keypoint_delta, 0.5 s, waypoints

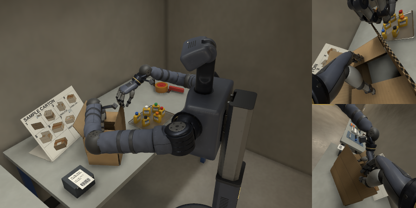R -191 789 1233, -22 96 -15, -80 -27 -54, 10, tips 15 34 125, 21 59 126, 4 60 125, -13 63 122, -28 62 109. L -321 891 1198, 0 100 1, 9 1 -100, 96, tips 17 13 123, 21 -105 125, 5 -107 125, -13 -107 122, -28 -105 102. Base. Camera 1088, -1 54 84, 100 2 0

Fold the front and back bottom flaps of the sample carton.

R455513504500500500500500500t500499500i500500500m500499500r501497499l500500500 L498502499501499499501500499t499499500i500499500m498502501r500500500l500500500 B500500500
